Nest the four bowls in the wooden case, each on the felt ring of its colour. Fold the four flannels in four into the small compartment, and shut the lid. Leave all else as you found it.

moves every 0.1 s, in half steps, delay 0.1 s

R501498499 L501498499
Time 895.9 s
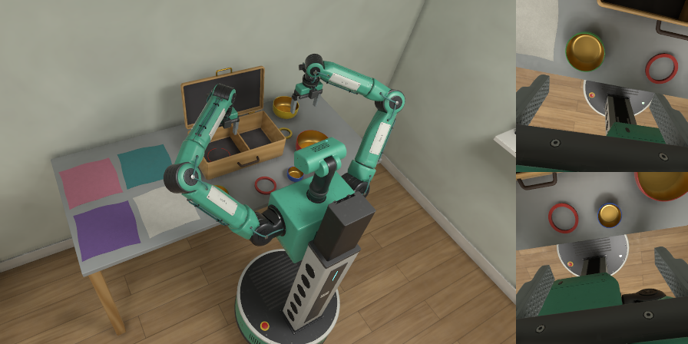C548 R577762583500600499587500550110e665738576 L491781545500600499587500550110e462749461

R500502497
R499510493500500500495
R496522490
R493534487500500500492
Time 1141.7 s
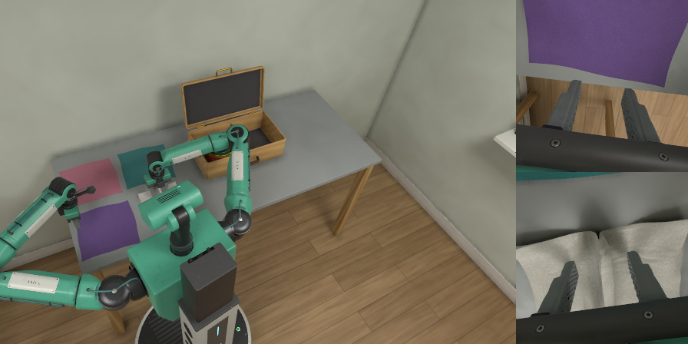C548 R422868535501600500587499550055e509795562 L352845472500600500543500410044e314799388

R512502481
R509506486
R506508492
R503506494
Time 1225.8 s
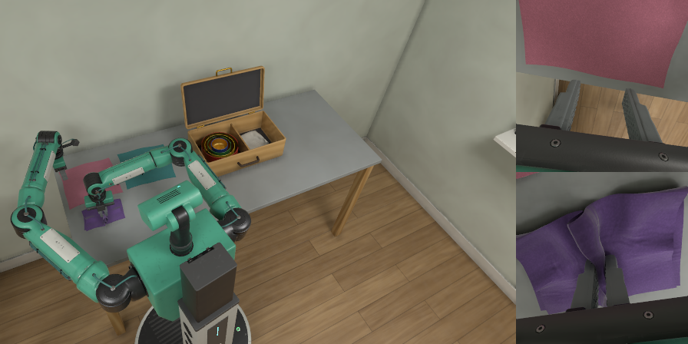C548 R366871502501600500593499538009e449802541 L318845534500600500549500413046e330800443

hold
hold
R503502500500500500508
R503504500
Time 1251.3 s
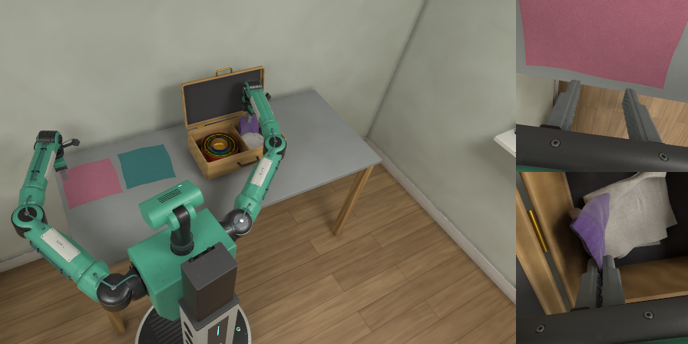C548 R524841643499600498547499412004e550800555 L319845535500600499549500413046e330800442

R516512482503500500500
R518514481
R518514481501502499500
R515516481
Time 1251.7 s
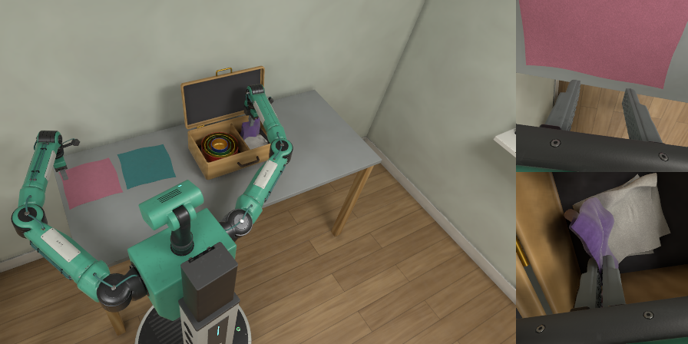C548 R528845639500600500547500412004e559803551 L319845535500600499549500413046e330800442

R512518481
R514518479
R512516478
R512516478
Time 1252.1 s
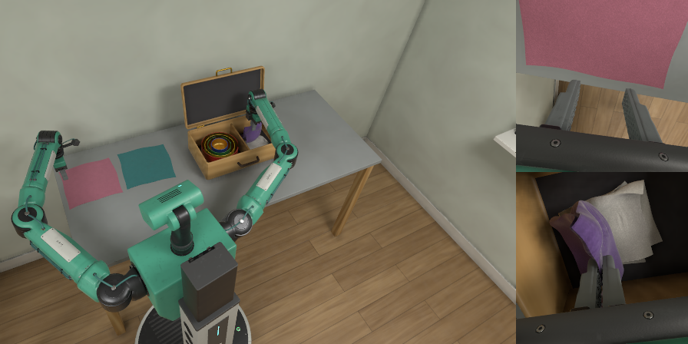C548 R531850635500600500547500412004e565805548 L318845535500600499549500413046e330800442

R511518479
R509520481
R509518481
R511518479
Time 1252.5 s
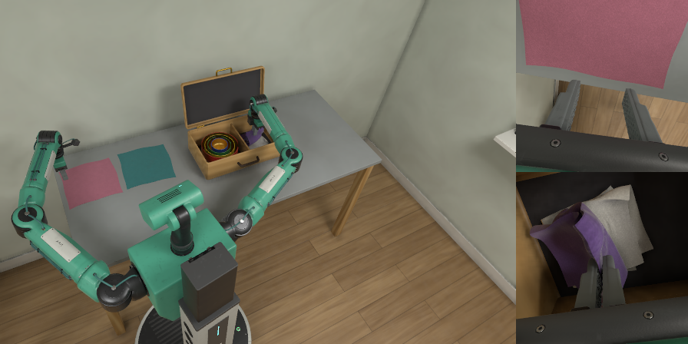C548 R533855631500600500547500412004e570808545 L318845535500600499549500413046e330800443

R511518479
R509518478
R509518478
R512518478
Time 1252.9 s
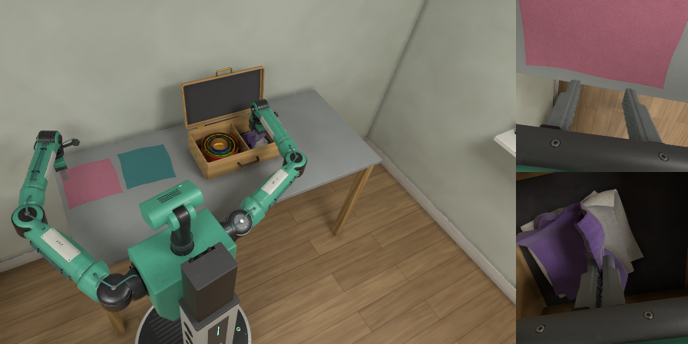C548 R536859627500600500547500412004e575811542 L318845535500600499549500413046e330800443

R511516479
R509512481
R506510483
R505506487
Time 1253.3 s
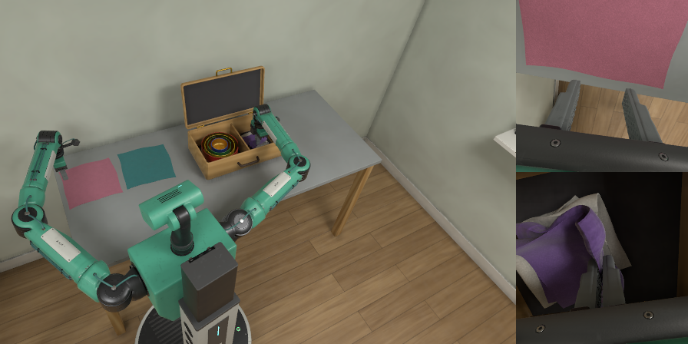C548 R538863623500600500547500412004e578814539 L318845535500600499549500413046e330800443

R503502492
hold
hold
hold
R502498493501500501510
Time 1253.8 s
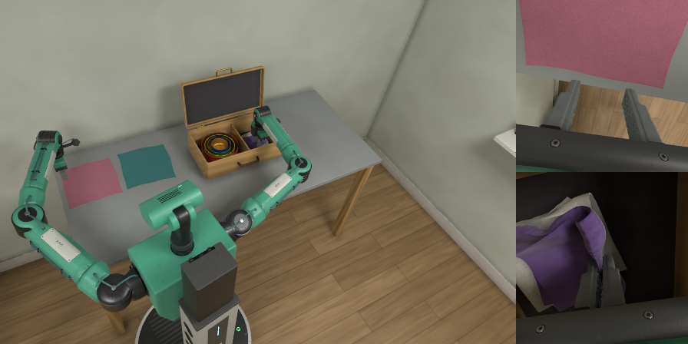C548 R538864623500600500547500412004e579814539 L318845535500600499549500413046e330800443

R505498490500500500519
R506498489496500496500
R505496487492500494506
R505496485488500492500
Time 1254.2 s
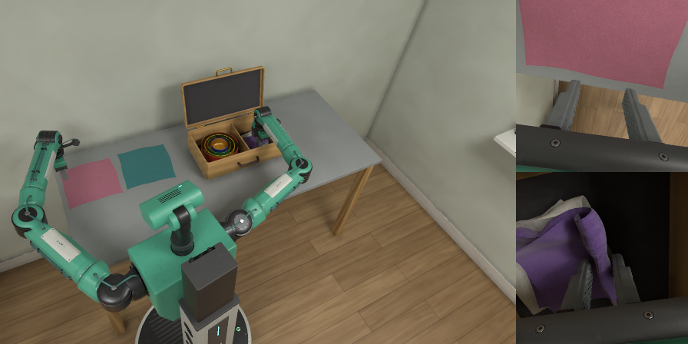C548 R540864621502600497547496412029e579814538 L319845535500600500549500413046e330800443

R506494483483500491500
R509494483483500491500
R509494483483500491500
R509494481483500491500
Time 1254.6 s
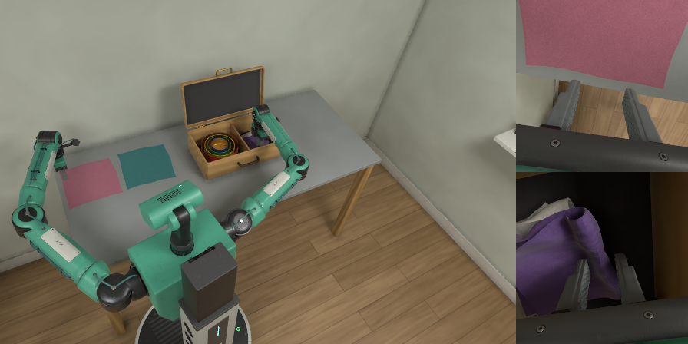C548 R541863618508599486546484413029e577813541 L318845535500600499549500413046e330800443

R509492481486500491500
R508490482486500491500
R508488482488500492500
R506484483
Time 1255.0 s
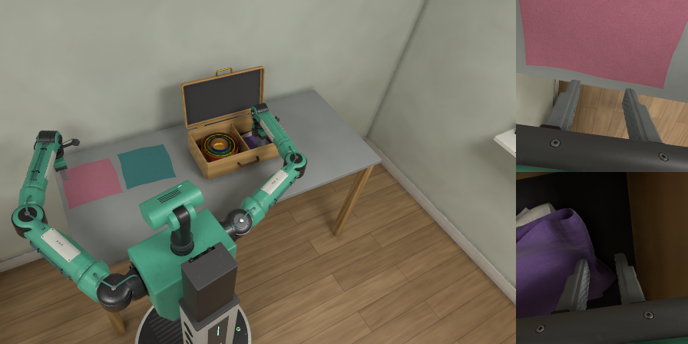C548 R543861614515595474545470416029e574812543 L318845535500600499549500413046e330800443

R506478486
R503480492501500501500
R497482500506500503505
R493478504511500506500
